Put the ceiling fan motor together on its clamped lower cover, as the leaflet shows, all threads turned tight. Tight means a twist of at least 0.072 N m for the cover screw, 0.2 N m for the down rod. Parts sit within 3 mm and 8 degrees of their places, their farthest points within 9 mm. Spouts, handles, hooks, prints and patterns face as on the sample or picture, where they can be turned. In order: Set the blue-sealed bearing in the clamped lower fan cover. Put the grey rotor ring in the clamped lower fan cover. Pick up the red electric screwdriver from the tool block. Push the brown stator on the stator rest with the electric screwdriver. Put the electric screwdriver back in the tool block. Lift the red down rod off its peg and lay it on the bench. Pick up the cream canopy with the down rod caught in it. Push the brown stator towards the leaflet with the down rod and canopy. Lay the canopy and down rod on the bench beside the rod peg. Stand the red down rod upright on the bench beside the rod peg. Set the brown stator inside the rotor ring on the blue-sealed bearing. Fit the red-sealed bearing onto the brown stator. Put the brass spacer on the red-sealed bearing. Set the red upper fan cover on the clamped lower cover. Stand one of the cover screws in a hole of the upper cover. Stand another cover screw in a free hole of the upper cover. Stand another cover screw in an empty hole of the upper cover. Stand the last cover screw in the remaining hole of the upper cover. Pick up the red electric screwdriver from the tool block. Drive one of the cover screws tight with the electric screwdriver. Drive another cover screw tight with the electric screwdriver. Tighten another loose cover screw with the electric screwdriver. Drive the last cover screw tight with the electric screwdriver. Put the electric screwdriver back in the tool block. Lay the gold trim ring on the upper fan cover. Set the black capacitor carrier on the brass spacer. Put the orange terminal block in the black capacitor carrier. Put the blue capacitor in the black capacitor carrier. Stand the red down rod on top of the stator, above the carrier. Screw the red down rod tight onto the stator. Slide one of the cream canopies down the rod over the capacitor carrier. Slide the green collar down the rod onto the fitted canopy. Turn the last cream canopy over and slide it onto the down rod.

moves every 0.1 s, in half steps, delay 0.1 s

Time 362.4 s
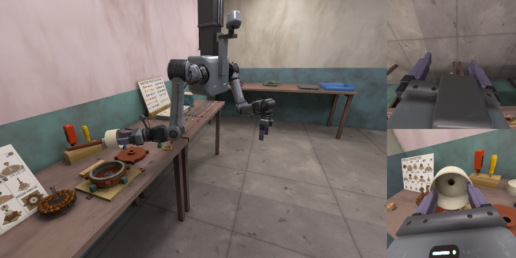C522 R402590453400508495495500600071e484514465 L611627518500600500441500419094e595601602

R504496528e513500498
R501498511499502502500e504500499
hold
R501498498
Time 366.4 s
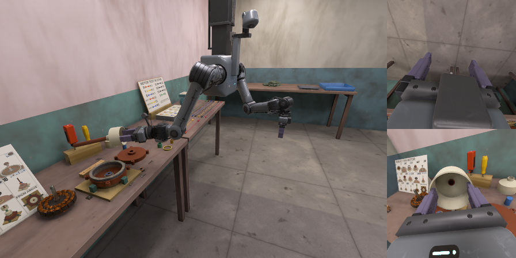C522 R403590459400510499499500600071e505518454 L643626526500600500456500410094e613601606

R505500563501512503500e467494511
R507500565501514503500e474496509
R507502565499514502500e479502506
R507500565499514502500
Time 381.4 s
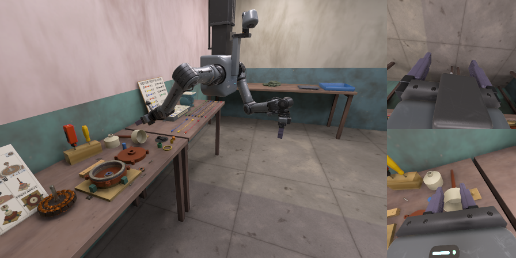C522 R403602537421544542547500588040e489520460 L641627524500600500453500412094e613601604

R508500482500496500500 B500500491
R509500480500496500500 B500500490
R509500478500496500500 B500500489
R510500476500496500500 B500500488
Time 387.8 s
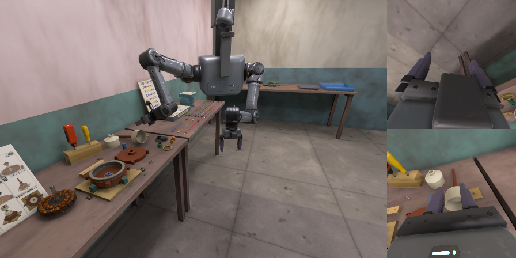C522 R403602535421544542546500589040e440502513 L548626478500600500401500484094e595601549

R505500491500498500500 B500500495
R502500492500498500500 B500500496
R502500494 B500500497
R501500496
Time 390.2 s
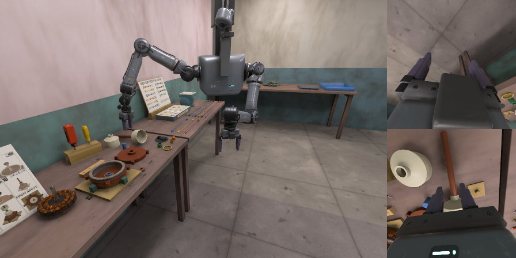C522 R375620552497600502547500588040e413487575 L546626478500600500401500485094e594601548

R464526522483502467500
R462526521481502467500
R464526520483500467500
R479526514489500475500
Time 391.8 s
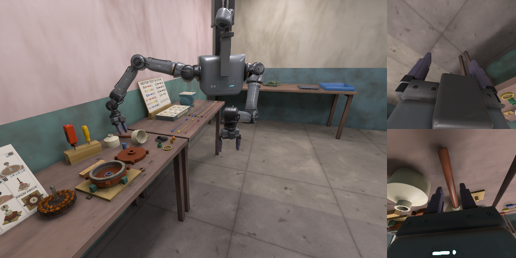C522 R365630558528595485547500588040e405508580 L546626478500600500401500485094e594601548

R506522495
R508526494499502497500
R508528494
R508526496500500500500
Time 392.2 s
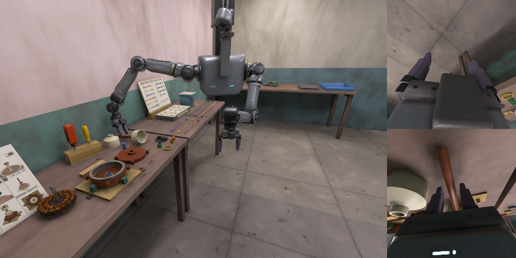C522 R367635556529594484548500588040e404512579 L546626478500600500401500485094e594601548

R505522497
R505516497
R503510499
hold
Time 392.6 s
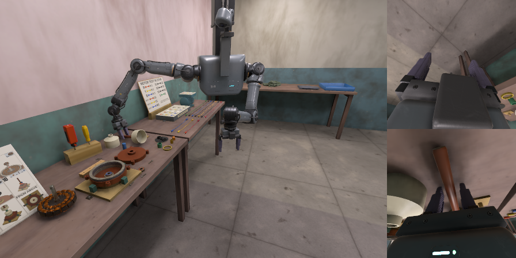C522 R368639556529594484548500588040e404514579 L546626478500600500401500485094e594601548

hold
R501498498500500500460
hold
R500500500
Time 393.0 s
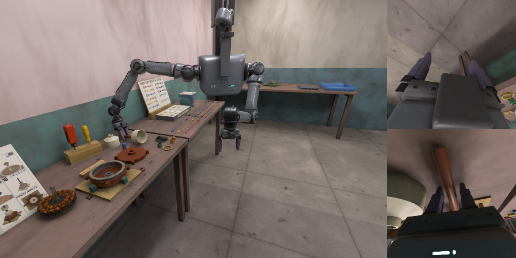C522 R368639556529594484548500588040e404514579 L546626478500600500401500485094e594601548

hold
hold
hold
hold
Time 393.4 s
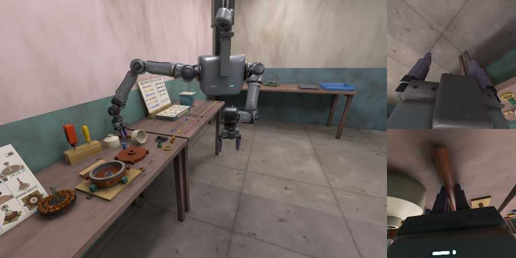C522 R368639556529594484548500588020e404514579 L546626478500600500401500485094e594601548

hold
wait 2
R500496500
R500492500
R500486500
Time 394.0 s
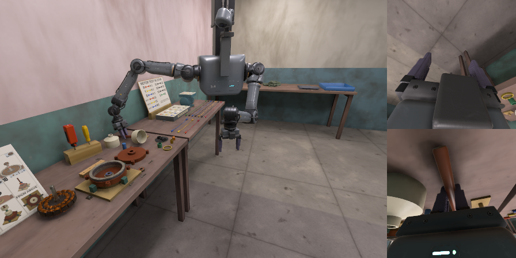C522 R368639556529594484548500588020e404514579 L547627478500600500401500485094e594601548

R498482499
R498476499
R500472500
R500466500
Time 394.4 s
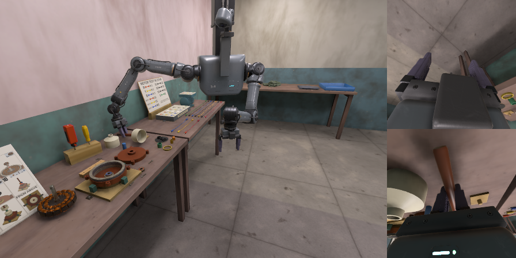C522 R368634556529595485548500588020e404510579 L546626478500600500401500485094e594601548

R500464500
R498468499
R498478499
R500488500
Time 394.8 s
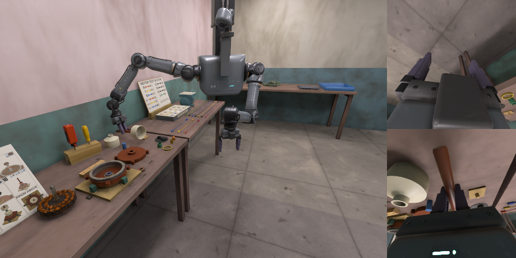C522 R368628556529595485548500588020e406505580 L546626478500600500401500485094e594601548

R500494500
R500496500
hold
hold
hold
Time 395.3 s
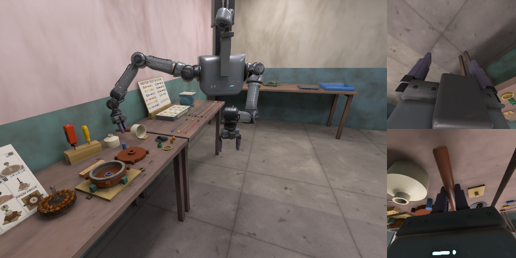C522 R368627556529595485548500588020e406504581 L546627478500600500401500485094e594601548

hold
hold
hold
R500498500
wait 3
R499498497
R499498496 B499500500
R500498494 B498500500
R500498494 B497500500
R500498494 B495501500
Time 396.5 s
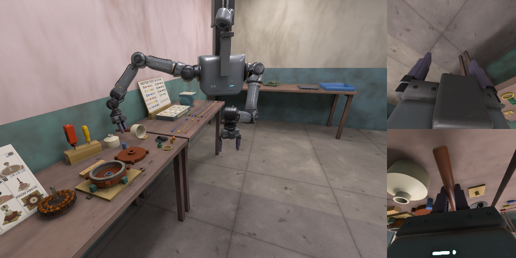C522 R368627555529595485548500588020e406504581 L546626479500600500401500485094e594601549

R499498489 B494501500
R500500487 B493501500
R499500483 B493501500
R500498481 B492501500
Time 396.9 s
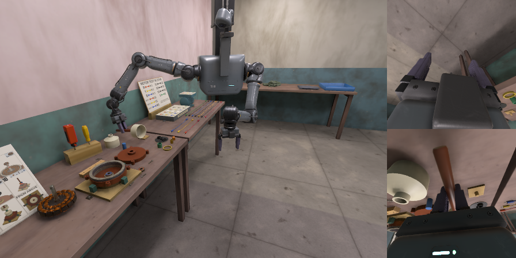C522 R368627555529595485548500588020e406505583 L547627482500600500401500485094e594601552

R500498481 B491501500
R498498480 B489501500
R498498479 B488501500
R499498477 B488501500
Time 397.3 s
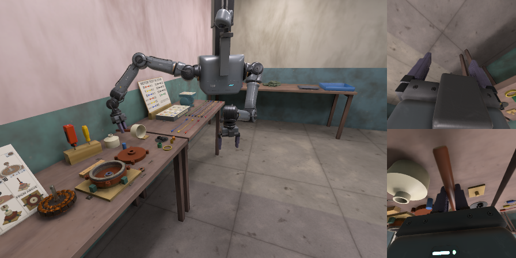C522 R368627555529595485548500588020e406505586 L547627486500600500401500485094e595601556

R500500473 B488501500
R498500472 B487502500
R499498470 B486502500
R499498470 B485502500
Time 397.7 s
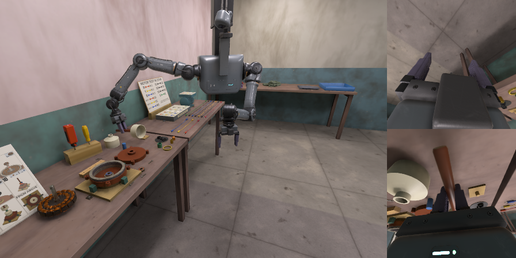C522 R368627555529595485548500588020e406507590 L547626492500600500401500485094e595601562

R499498470 B485501501
R498498468 B484501501
R498498466 B484502500
R500498468 B484502500
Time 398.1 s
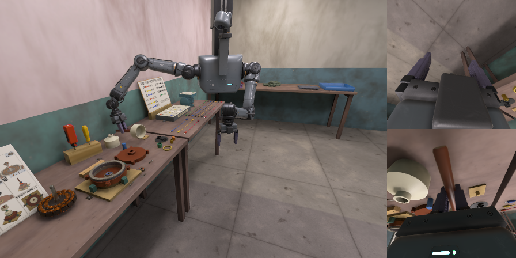C522 R368627555529595485547500588020e405509594 L547626499500600500401500485094e595601569

R500500466 B484502500
R498500466 B483502500
R496498465 B483502500
R500498468 B483502500
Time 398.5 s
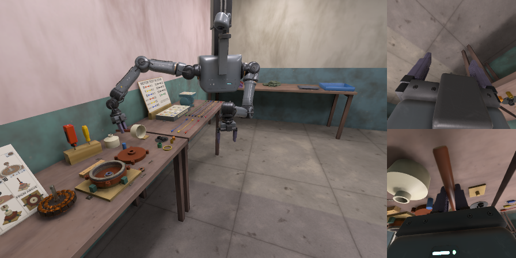C522 R368627555529595485547500588020e405512598 L547626507500600500401500485094e595601577

R500498466 B483502500
R498498466 B484502500
R498498466 B484501500
R498498466 B484501500
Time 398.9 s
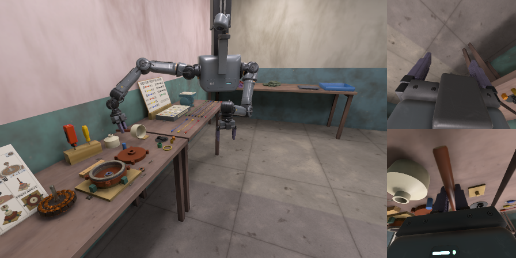C522 R368627555529595485547500588020e405515602 L548627514500600500401500485094e595601584

R498498468 B484502500
R499500470 B485502500
R501500471 B486502500
R499498470 B486502500
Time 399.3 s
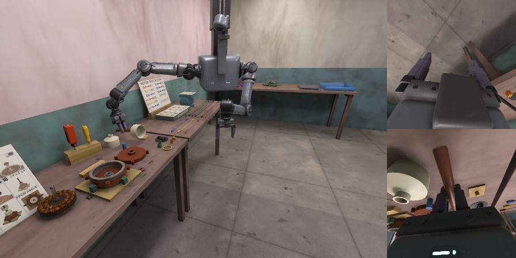C522 R368627555529594485547500588020e406519605 L548627521500600500401500485094e596601591

R496496472 B486501500
R498498474 B487501500
R498498474 B488501500
R500498475 B489501501
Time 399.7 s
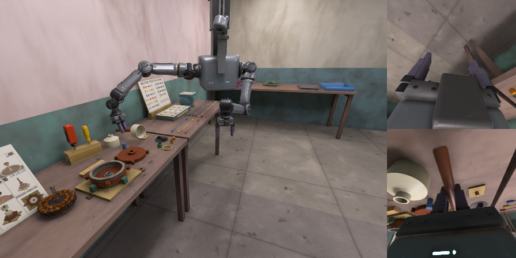C522 R368627555529595485547500588020e407520606 L548627527500600500401500485094e596601597

R498498479 B490501501
R499500483 B491501500
R499500483 B492501500
R499498483 B493501500
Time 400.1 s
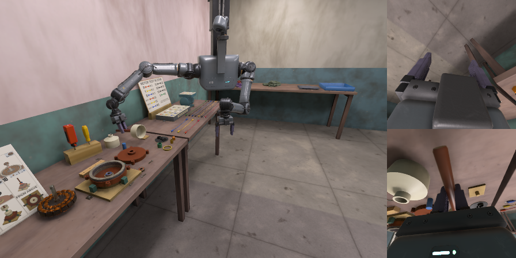C522 R368627555529594485547500588020e408521606 L548627531500600500401500485094e596601601

R500498485 B494501500
R499498489 B495501500
R499498491 B496501500
B496500500
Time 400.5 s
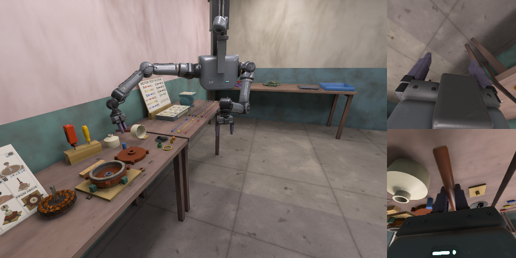C522 R368627555529595485547500588020e409521606 L549627533500600500401500485094e596601603

R499498496
R499498497
hold
hold
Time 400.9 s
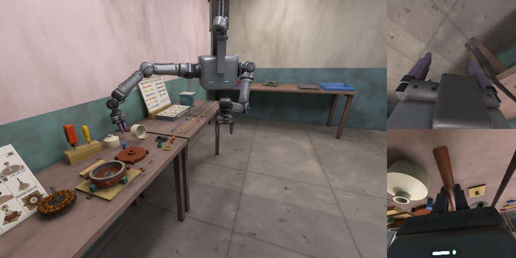C522 R368627555529595485547500588020e409521607 L548626534500600500401500485094e596601604

hold
hold
hold
hold
R502494501500494500500
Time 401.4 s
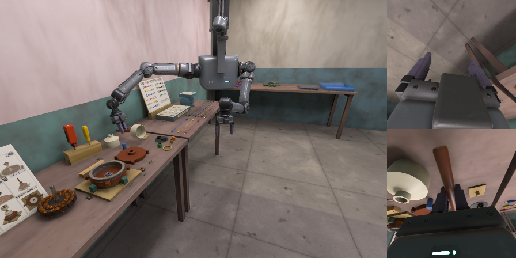C522 R368627555529595485547500588020e409521607 L548627534500600500401500485094e596601604

R504488501501488503500
R504482501500482506500
R505478504502478507500
R505478504503476505500
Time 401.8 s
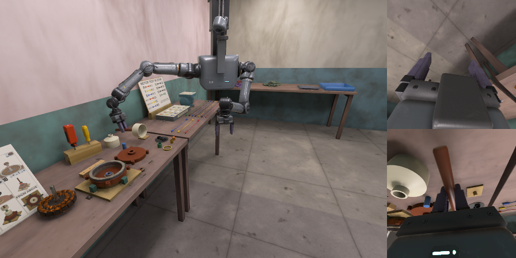C522 R369624555527596488538501593020e410517605 L548626534500600500401500485094e596601604

R504478499502476507500
R503478499502476507500
R501478498502476507500
R499480497502476507500
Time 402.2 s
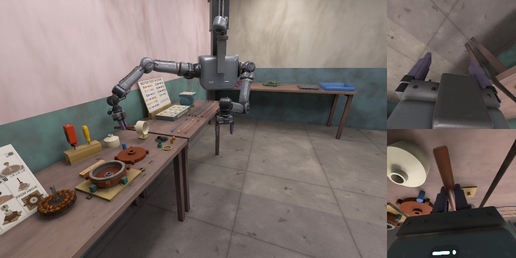C522 R370620555523597495519501598020e412511602 L548627534500600500401500485094e596601604

R495482496502476507500
R494484494500476506500
R494486494498478508500
R492486493498478508500
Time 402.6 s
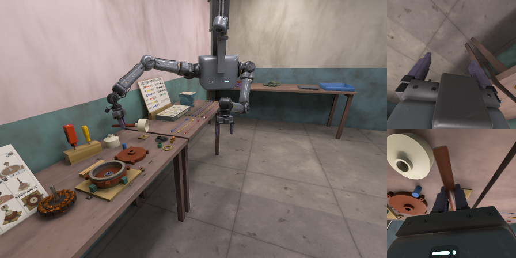C522 R369616554518598499501501600020e415507599 L548626534500600500401500485094e596601604

R490486493498476508500
R488488492499476508500
R487488488499476508500
R485488489498476508500
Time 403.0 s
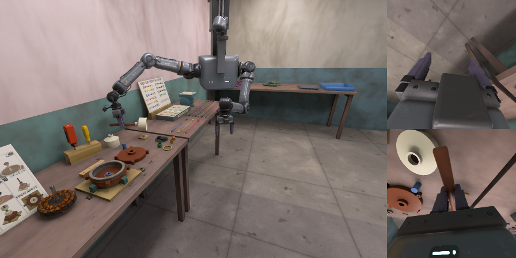C522 R367613552511599501483501598020e417505596 L548627534500600500401500485094e596601604

R483488488498476508500
R481488488498476508500
R481490486498476508500
R481490488499478508500
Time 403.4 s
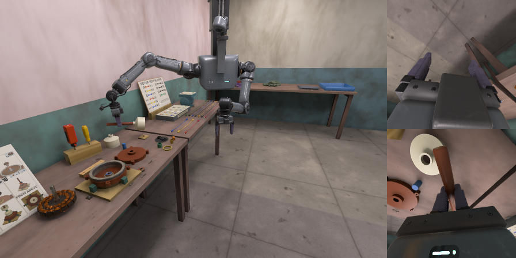C522 R363611550505600500464501593020e418504594 L548627534500600500401500485094e596601604

R479490487499478508500
R474492483494478511500
R468492481492478512500
R464494480490480512500
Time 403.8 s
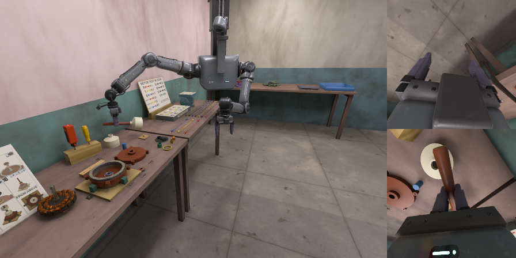C522 R357610546497600498449500586020e419505592 L548626534500600500401500485094e596601604

R463498478490480512500
R461498477490480512500
R460500479490480512500
R459500478489480513500
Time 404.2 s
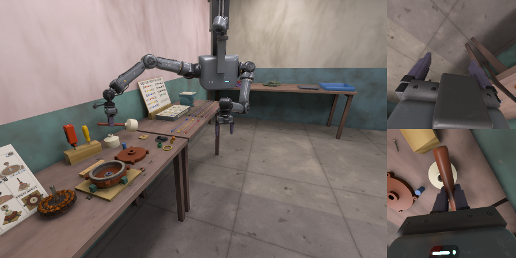C522 R349609542489599490436501577020e418509592 L548626534500600500401500485094e596601604

R462500480489482513500
R471502485490486512500
R482506490488492511500
R492508493489496509500
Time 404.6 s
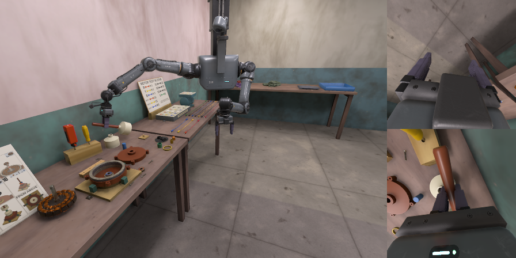C522 R342610538482596480427500568020e417512593 L548626534500600500401500485094e596601604

R497508497494500506500
R498504499497500503500
R500500500
R499500502500500500500
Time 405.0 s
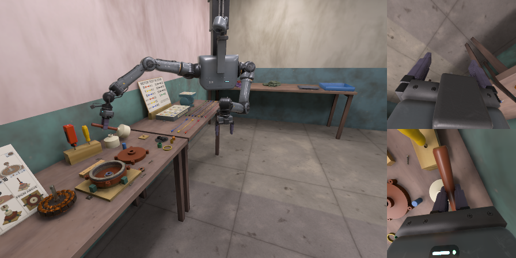C522 R341612537478594475426500567020e416511594 L548626534500600500401500485094e596601604

hold
hold
hold
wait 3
R502498501497500501500
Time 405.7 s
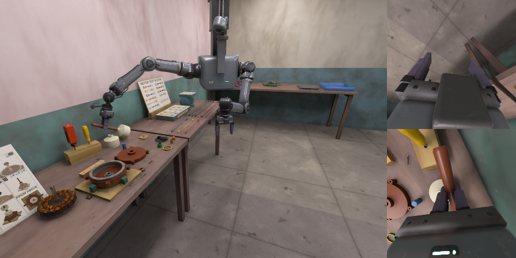C522 R341612537477594475426500567020e416511594 L548627534500600500401500485094e596601604

R503496503496500505500
R506492508494500506500
R511488512491500510500
R514482515486500512500
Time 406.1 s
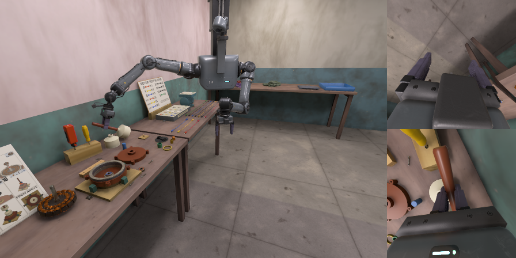C522 R342611538473592471426500567020e416505597 L548626534500600500401500485094e596601604

R515478518486500512500
R517478520486500512500
R519480521485500514500
R519480521485500514500
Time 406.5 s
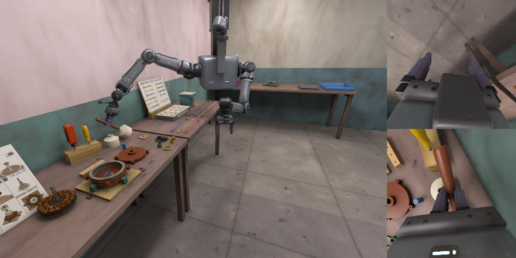C522 R346606542464585461426500567020e417495604 L548627534500600500401500485094e596601604

R519482521483500514500
R519484521483500514500
R519484521485500514500e507478511
R519486521485500514500
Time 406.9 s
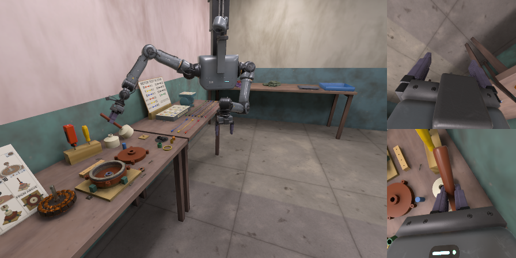C522 R350603547455575451426500567020e418489608 L548627534500600500401500485094e596601604

R521486521485500514500
R520488523485500514500
R520490523483500514500
R522492524483498514500
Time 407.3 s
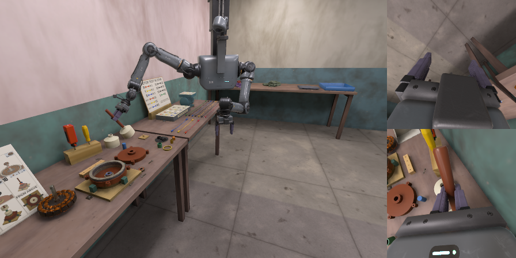C522 R354600552447563443426500567020e418487611 L548627534500600500401500485094e596601604

R522494524483498514500
R520494523483500514500
R522494524484500516500
R522498524484500516500
